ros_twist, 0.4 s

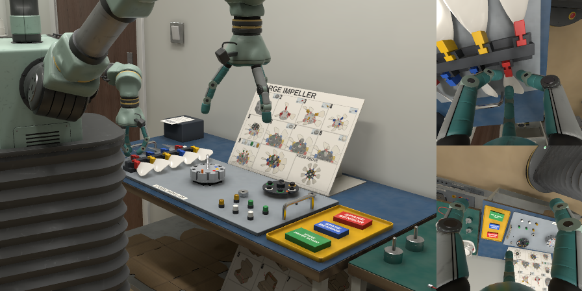R 389 -347 342, 0 0 -100, 0 100 0, 142, tips 0 -82 147, 71 41 147, -71 41 147. L 380 384 62, 1 3 -100, -84 -54 -3, 27, tips 0 22 146, 19 -11 146, -18 -11 146. Base. Camera -177 -1342 584, 43 86 -27, 89 -45 0

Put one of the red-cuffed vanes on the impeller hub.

right_twist: {linear: {x: 0.000, y: 0.000, z: 0.000}, angular: {x: 0.00, y: 0.00, z: 0.00}}
right_gripper: {position: 0.142}
right_thumb: {thumb_x: 0.000, thumb_y: 0.000, thumb_z: 0.000}
right_index: {index_x: 0.000, index_y: 0.000, index_z: 0.000}
right_middle: {middle_x: 0.000, middle_y: 0.000, middle_z: 0.000}
left_twist: {linear: {x: 0.002, y: 0.000, z: -0.013}, angular: {x: 0.00, y: 0.00, z: 0.00}}
left_gripper: {position: 0.027}
left_thumb: {thumb_x: 0.000, thumb_y: 0.000, thumb_z: 0.000}
left_index: {index_x: 0.000, index_y: 0.000, index_z: 0.000}
left_middle: {middle_x: 0.000, middle_y: 0.000, middle_z: 0.000}
cmd_vel: {linear: {x: 0.000, y: 0.000}, angular: {z: 0.000}}
